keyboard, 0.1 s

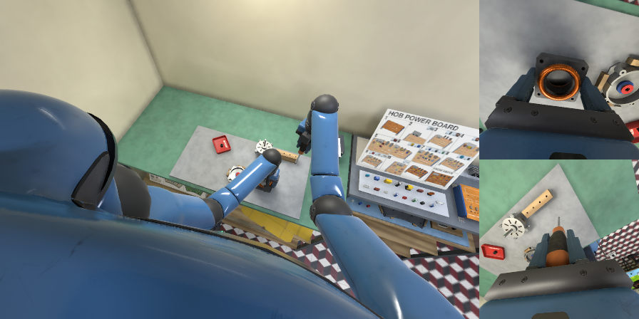R 261 671 440, 0 100 -1, 71 0 -71, 30. L 120 871 374, 0 100 0, -94 0 33, 80. Base. Head 25 60. Camera 912, 0 87 49, 100 0 0

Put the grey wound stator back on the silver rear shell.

R> x6 L> r2 x13
